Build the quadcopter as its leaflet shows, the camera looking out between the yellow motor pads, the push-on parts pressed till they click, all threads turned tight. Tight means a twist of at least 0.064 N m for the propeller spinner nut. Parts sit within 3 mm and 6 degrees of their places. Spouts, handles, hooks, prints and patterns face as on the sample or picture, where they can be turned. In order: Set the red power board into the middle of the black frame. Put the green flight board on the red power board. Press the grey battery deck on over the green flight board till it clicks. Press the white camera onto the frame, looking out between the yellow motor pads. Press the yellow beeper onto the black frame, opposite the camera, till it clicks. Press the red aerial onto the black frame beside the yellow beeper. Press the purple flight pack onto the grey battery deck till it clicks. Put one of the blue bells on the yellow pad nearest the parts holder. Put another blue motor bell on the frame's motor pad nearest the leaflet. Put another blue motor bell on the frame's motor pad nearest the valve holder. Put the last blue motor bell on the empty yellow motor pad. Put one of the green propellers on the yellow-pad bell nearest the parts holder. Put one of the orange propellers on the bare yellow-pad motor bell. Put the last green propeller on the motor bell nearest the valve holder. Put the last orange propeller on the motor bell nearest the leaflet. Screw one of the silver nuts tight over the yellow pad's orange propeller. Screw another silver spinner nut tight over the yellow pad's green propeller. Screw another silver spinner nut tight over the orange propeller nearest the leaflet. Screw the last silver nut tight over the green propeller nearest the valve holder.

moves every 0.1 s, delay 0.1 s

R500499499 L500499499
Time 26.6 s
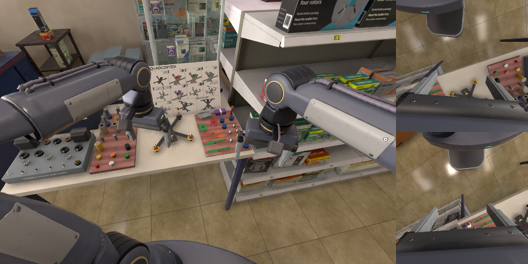C545 R542602323500600500403500522110e577535253 L461605342500600500403500522110e428536272

R505499495
R512500489
R523500479
R532499472
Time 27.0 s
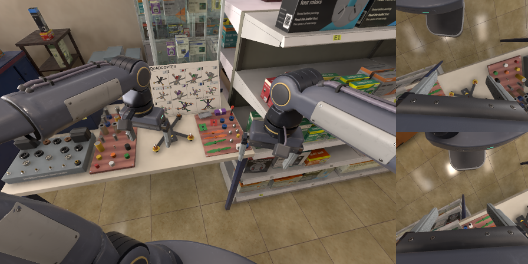C545 R547602319500600500402500522110e579535247 L461605342500600500403500522110e428536271

R538499468
R538500468
R532500472
R525499477 L500500499
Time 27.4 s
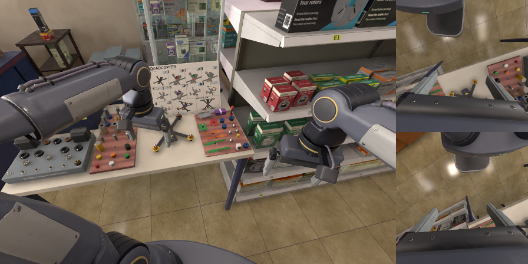C545 R562602306500600500402500522110e582537231 L461605342500600500403500522110e428536272

R519499483
R512499489
R506500494
R502500497
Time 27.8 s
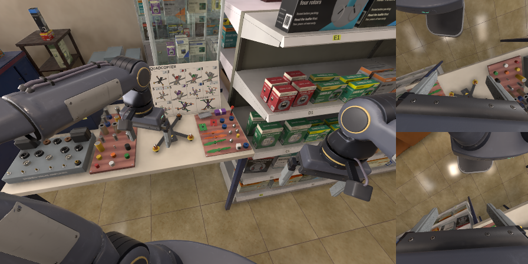C545 R568602301500600500403500522110e582538225 L461605342500600500402500522110e428536272

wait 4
R500499499
hold
hold
hold
B503499500
B511496500
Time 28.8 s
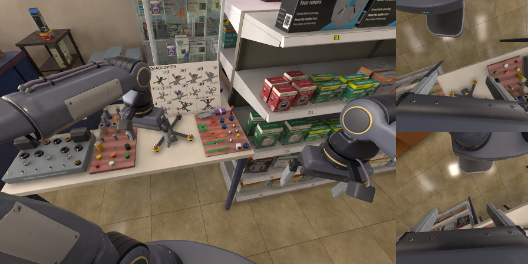C545 R568602301500600500403500522110e582538225 L461605342500600500402500522110e428536272

B522491500
B534486500
B544482500
B551480500
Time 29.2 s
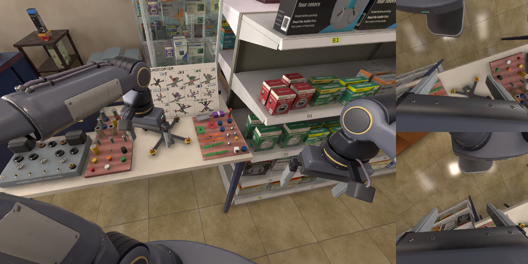C545 R568601301500600500403500522110e583538225 L461605342500600500403500522110e428536272

B556477500
B560476500
B562475500
B561476500
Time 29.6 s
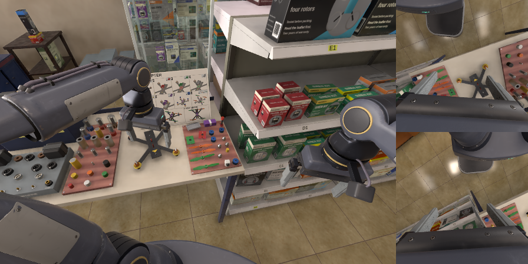C545 R568602301500600500403500522110e584538227 L461605342500600500403500522110e430536275

B559476500
B554478500
B546482500
B537485500
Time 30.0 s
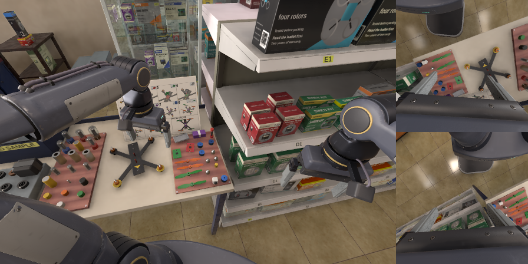C546 R568602301500600500403500522110e583538226 L461605342500600500402500522110e428536273

B526489500
B516493500
hold
hold
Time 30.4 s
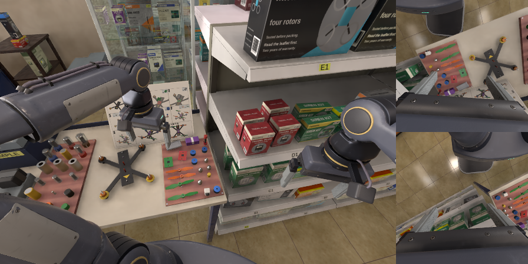C546 R568602301500600500403500522110e582538223 L461605341500600500402500522110e427536271

hold
hold
hold
hold
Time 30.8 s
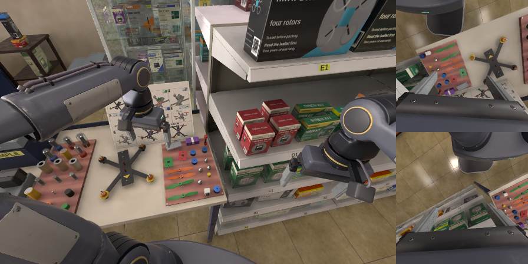C545 R568602301500600500403500522110e582538225 L461605342500600500403500522110e428536272

hold
L502508504500499500460
L506519510500498500460
L510532518500497500460
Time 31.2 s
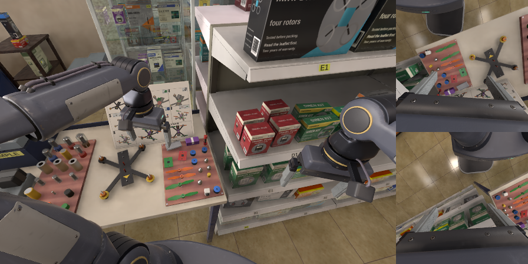C545 R568602301500600500403500522110e582538225 L462607343500600500402500521110e429536275

L513540524500497500500
L515546528501497500460
L516549529501496500460
L516550529501496500473
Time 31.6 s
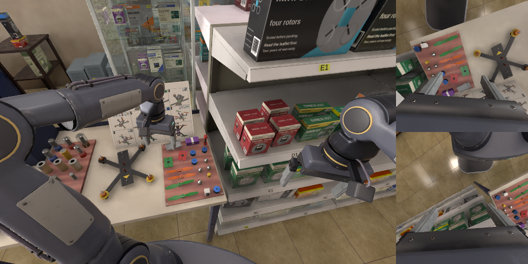C545 R568602301500600500403500522110e582538224 L467625354500600499401500517072e435538292

L516549529501496499500
L516551529501496499500
L515551528501496500500
L514547525501497500500
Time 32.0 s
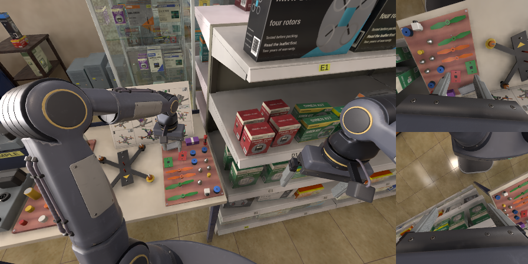C545 R568602301500600500403500522110e582538224 L474647366500600499401500511052e444547311

L512543522501497500500
L509536517501497500500
L506530512501497499500
L503520507
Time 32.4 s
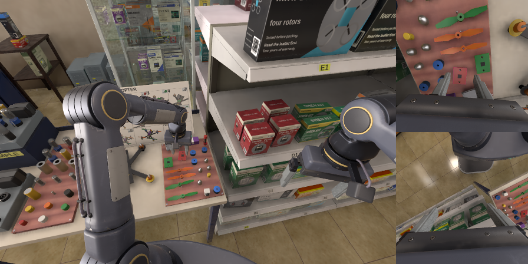C545 R568602301500600500403500522110e582538224 L479664375500600500400500506052e450556323

L501512502
L501505500
hold
hold
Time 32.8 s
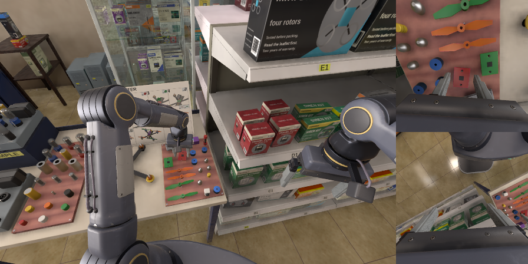C545 R568602301500600500403500522110e582538224 L479669376500600500400500505052e451558325

hold
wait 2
L499498498
hold
hold
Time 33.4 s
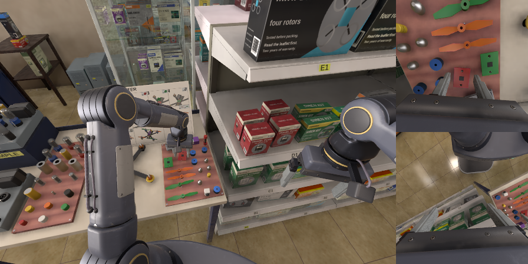C545 R568602301500600500403500522110e582538224 L479669376500600500400500505052e451558325

hold
L500506500
L500513500
L500513500500499501500
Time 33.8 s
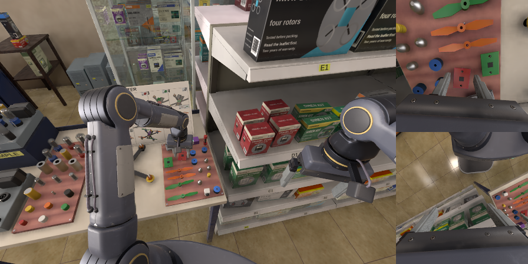C545 R568602301500600500403500522110e582538224 L479673376500600500400500505052e451559326

L500508500
L500503499500500500500
L500501499
hold
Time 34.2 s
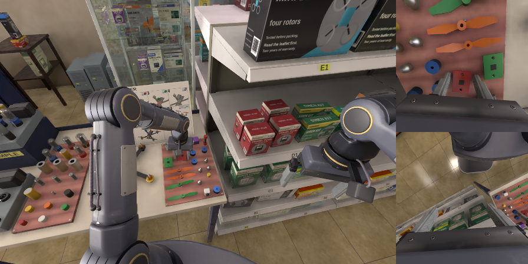C545 R568602301500600500403500522110e582538224 L480674376500600500400500505052e452560327

L500499499500500500460
L500499499500500500460
L499499499500500500460
L499499500500500500460
L500499500500500500490
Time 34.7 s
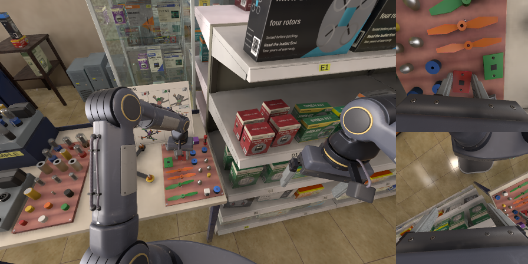C545 R568602301500600500403500522110e582538224 L479674376500600500400500505039e452560327

L500500499501500500490
L500500499501500500490
hold
hold
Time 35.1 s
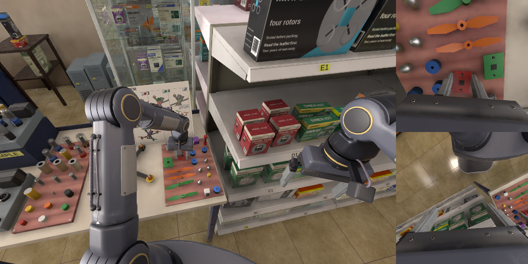C545 R568602301500600500403500522110e582538224 L479674376500600500400500505039e452560327

hold
hold
L497491498
L492482497500499500500
L480477493500495499500
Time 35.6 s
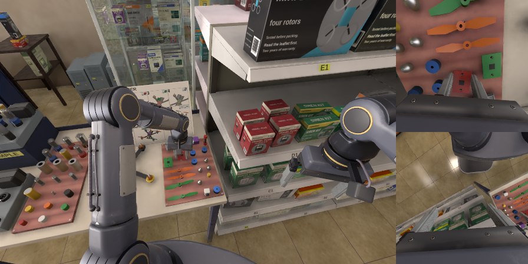C545 R568602301500600500403500522110e582538224 L477670376500600500400500504039e451558325

L465477488500491500500
L452480484500489500500
L446483482500488500500
L442486481500487500500
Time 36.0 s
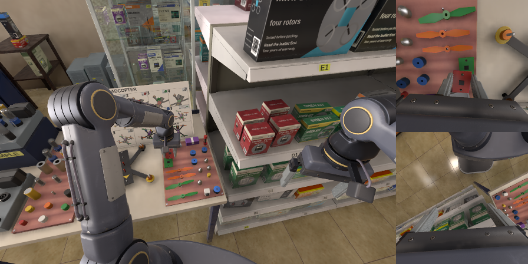C545 R568602301500600500403500522110e582538224 L460662370500600501401500489039e441550315

L441487480499487500500
L441489480499487500500
L441490480500487500500
L444493481500488500500
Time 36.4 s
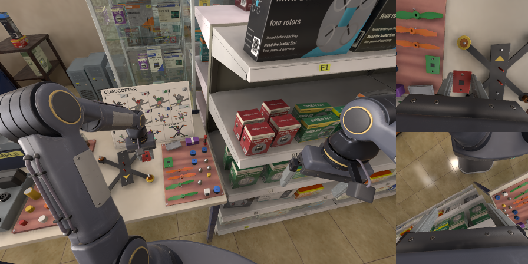C545 R568602301500600500403500522110e582538224 L435658362501600500404501471039e431546304

L450496483500490501500
L460502486499493501500
L470507490500495500500
L483510494500498500500
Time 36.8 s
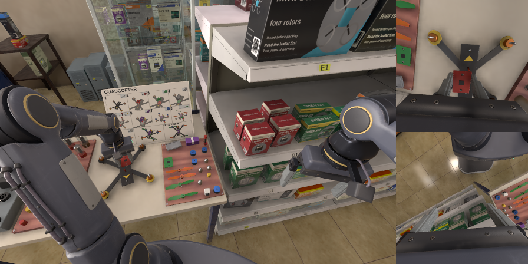C545 R568602301500600500403500522110e582538224 L418659356500600500408500460039e426545301

L494509497
L500506499
hold
hold
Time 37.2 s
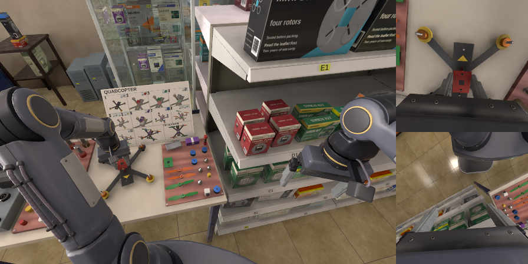C545 R568602301500600500403500522110e582538224 L416661356500600500408500460039e426547302

hold
L500500499
L500502499
L501504499
L501505499
L500505499
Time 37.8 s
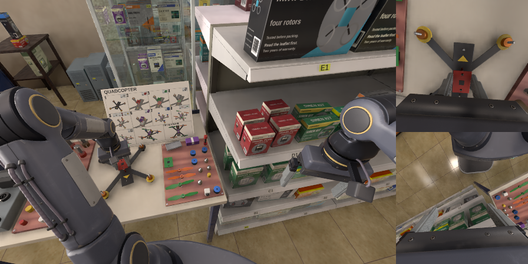C545 R568602301500600500403500522110e582538224 L417663356500600500408500460039e425547303

L500505499
L500505499
L500505499
L500504499
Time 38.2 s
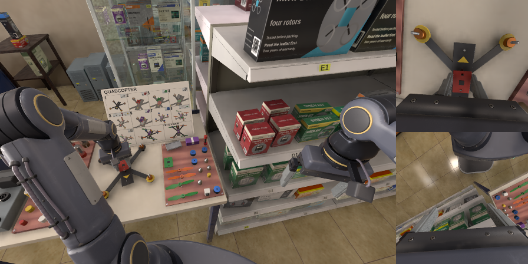C545 R568602301500600500403500522110e582538224 L416665356500600500408500460039e425548305

L500504499
L500505499
L500505499
L500505499
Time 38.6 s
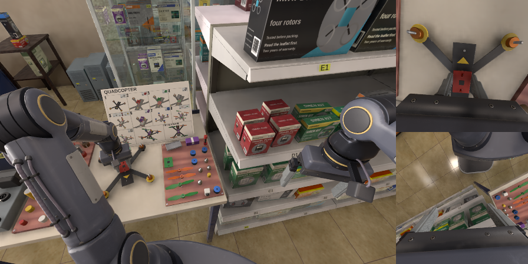C545 R568602301500600500403500522110e582538224 L416668356500600500408500460039e425549306

L500504499
L500503499
hold
hold
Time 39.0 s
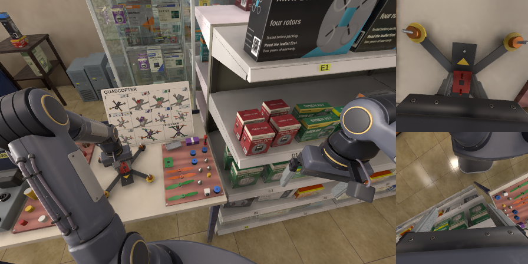C545 R568602301500600500403500522110e582538224 L416670356500600500408500460039e425550307

hold
L501499499500500500510
hold
hold
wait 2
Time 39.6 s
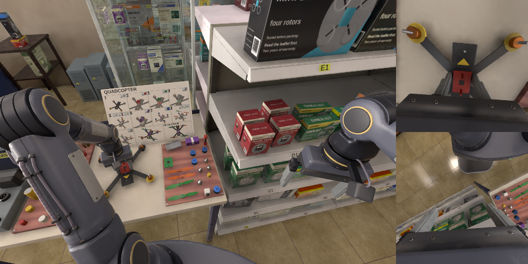C545 R568602301500600500403500522110e582538224 L417670356500600500408500460049e425550307

hold
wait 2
L501489500
L504479500500500500503
L512475502500502500500
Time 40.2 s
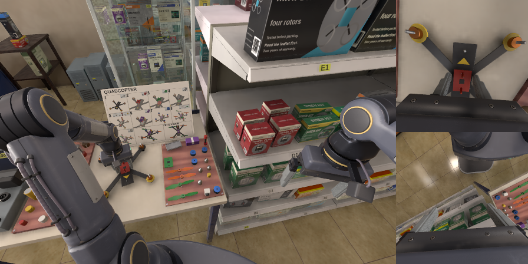C545 R568602301500600500403500522110e582538224 L417666356500600500408500460049e426548305

L522479504500504500500
L534485509500506500500
L544491511500506500500
L555497514500506500500
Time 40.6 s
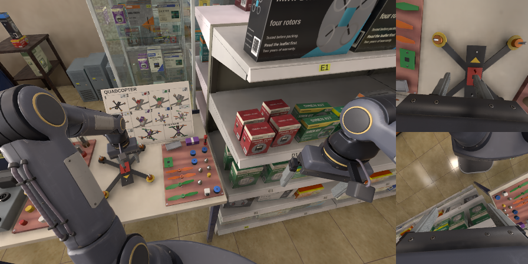C545 R568602301500600500403500522110e582538224 L430659360500600500406500467052e430546304

L559502515500505500500
L559507515500506500500
L553511513501506500500e520510523
L543516511501505500500e517512522
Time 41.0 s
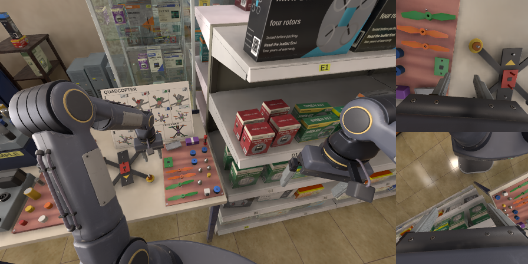C545 R568602301500600500403500522110e582538224 L454662367500600500403500475052e439549312

L531518508500504500500
L517516504
L508512501500502499500
L502506500501501499500
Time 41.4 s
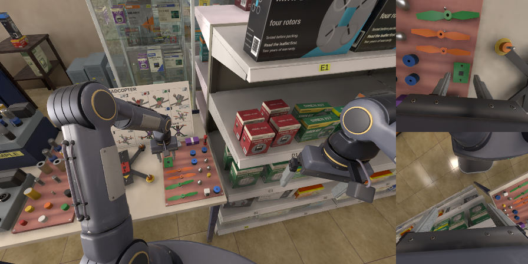C545 R568602301500600500403500522110e582538224 L463669369500600499402499479052e444553319

L500502499
hold
hold
L499506499
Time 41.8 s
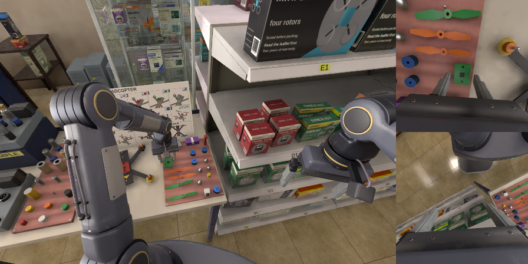C545 R568602301500600500403500522110e582538224 L463669369500600500402500479052e444553319

L499512500
L500512500
L500508499
hold
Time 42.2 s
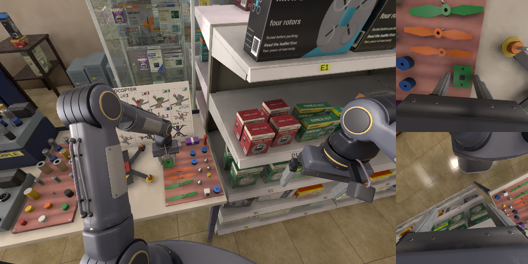C545 R568602301500600500403500522110e582538224 L463674369500600500402500479052e444555322

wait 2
L500500499500500500460
L500500499500500500460
L500499499500500500460
hold
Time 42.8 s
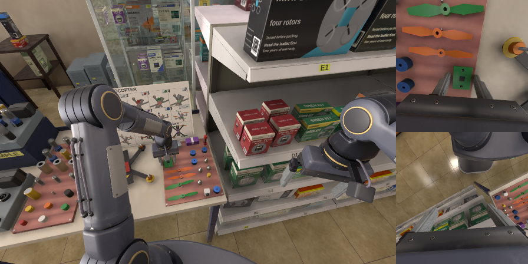C545 R568602301500600500403500522110e582538224 L463674369500600500402500479049e444556322

L500499499500500500460
L500500499500500500490
L500500499500500500490
L499500499500500500490
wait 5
L498490499
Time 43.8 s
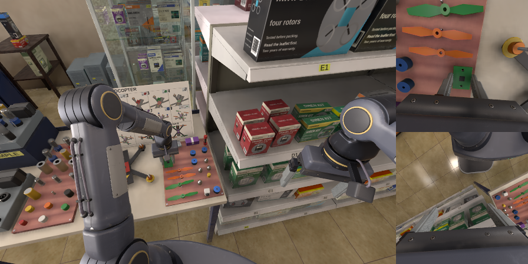C545 R568602301500600500403500522110e582538224 L463674369500600500402500479039e444556322

L495480498500499500500
L487475496500497500500
L475476494500496500500
L460477491500494500500
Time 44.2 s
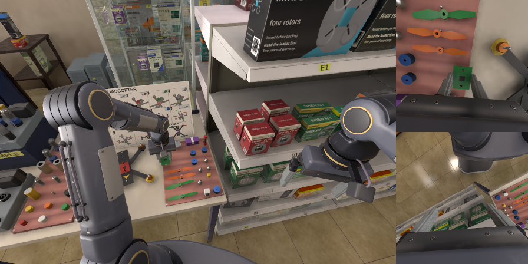C545 R568602301500600500403500522110e582538224 L457665368500600500403500476039e440551315

L450480489500493500500
L443483487500493500500
L441486486500493500500
L443490486500494500500
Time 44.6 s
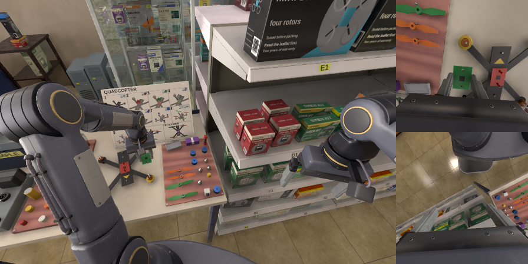C545 R568602301500600500403500522110e582538224 L434658363500600500406501465039e431546305

L449496488500495501500
L460502491500496501500
L471507493500497500500
L485510496
